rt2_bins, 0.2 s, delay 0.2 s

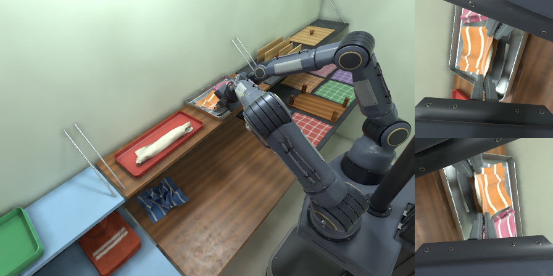R 661 -57 392, 68 14 -72, 74 -12 67, 3. L 660 35 394, 68 -13 -72, -74 -12 -67, 4. Base. Camera 50 659 1013, 55 -48 -69, -72 -69 -10

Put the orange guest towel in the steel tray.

0 128 128 128 128 129 128 253 128 128 128 128 129 128 248 128 128 128
